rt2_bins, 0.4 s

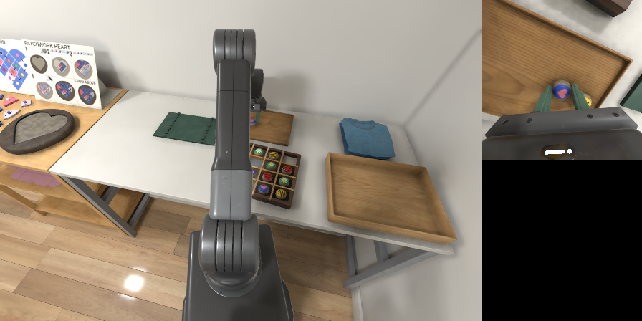R 701 -141 845, 0 0 -100, -10 99 0, 38. Base. Camera -91 -8 1513, 63 -6 -77, -10 -100 0

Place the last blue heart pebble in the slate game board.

0 121 125 148 128 127 125 174 128 128 128
